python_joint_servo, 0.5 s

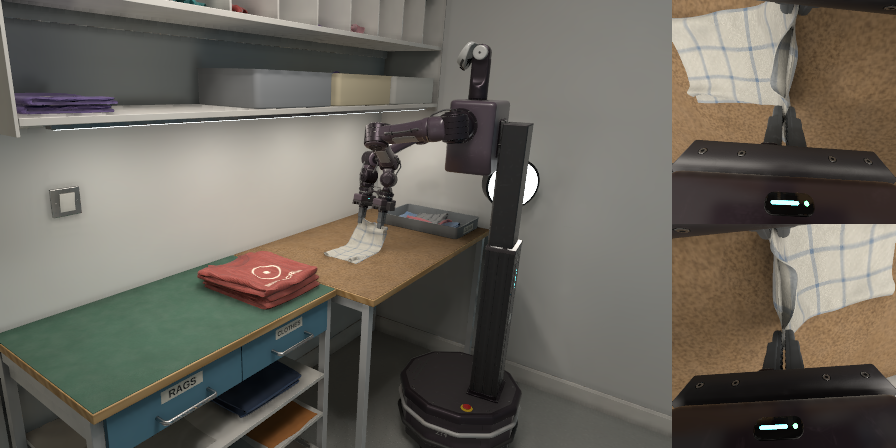R joints 76 14 -106 69 -57 -2 -21, 528 -12 906, 5 19 -98, 25 95 19, 3. L joints 81 2 -117 82 -72 -10 158, 419 18 906, 5 18 -98, -25 -95 -19, 4. Torso joints 874. Base. Camera -401 1974 1517, 45 -85 -28, -88 -48 3
right.servo_j([1.327, 0.246, -1.848, 1.206, -0.988, -0.043, -0.359])
right.gripper.move(0.003)
left.servo_j([1.417, 0.031, -2.034, 1.437, -1.261, -0.175, 2.752])
left.gripper.move(0.004)
torso.move(0.874)
base.move(0.000, 0.000, 0.000)

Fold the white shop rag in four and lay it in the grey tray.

right.servo_j([1.328, 0.418, -1.743, 1.421, -0.936, -0.155, -0.155])
right.gripper.move(0.001)
left.servo_j([1.552, -0.012, -2.088, 1.514, -1.331, -0.166, 2.645])
left.gripper.move(0.003)
torso.move(0.872)
